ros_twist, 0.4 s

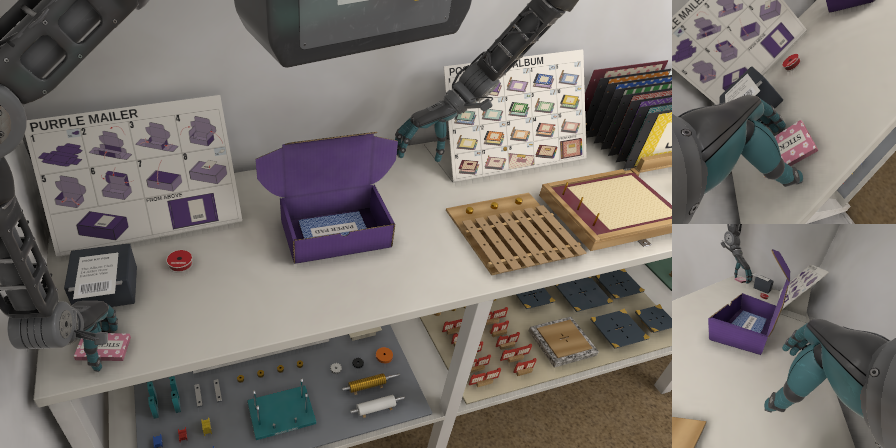R 173 -316 119, -16 26 -95, 38 91 18, 83, tips 15 -2 125, 21 95 126, 4 96 126, -12 97 122. L 21 494 14, 1 -1 -100, -89 45 -1, 76, tips 16 -2 124, 21 -92 125, 4 -93 125, -13 -94 121. Base. Camera -752 426 908, 66 -36 -66, -46 -89 3

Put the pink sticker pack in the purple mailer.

right_twist: {linear: {x: 0.000, y: 0.000, z: 0.000}, angular: {x: 0.00, y: 0.00, z: 0.00}}
right_gripper: {position: 0.083}
right_thumb: {thumb_x: 0.000, thumb_y: 0.000, thumb_z: 0.000}
right_index: {index_x: 0.000, index_y: 0.000, index_z: 0.000}
right_middle: {middle_x: 0.000, middle_y: 0.000, middle_z: 0.000}
right_ring: {ring_x: 0.000, ring_y: 0.000, ring_z: 0.000}
left_twist: {linear: {x: 0.000, y: 0.000, z: 0.000}, angular: {x: 0.00, y: 0.00, z: 0.00}}
left_gripper: {position: 0.055}
left_thumb: {thumb_x: 0.000, thumb_y: -0.021, thumb_z: 0.000}
left_index: {index_x: 0.000, index_y: 0.018, index_z: 0.000}
left_middle: {middle_x: 0.000, middle_y: 0.012, middle_z: 0.000}
left_ring: {ring_x: 0.000, ring_y: 0.015, ring_z: 0.000}
cmd_vel: {linear: {x: 0.000, y: 0.000}, angular: {z: 0.000}}
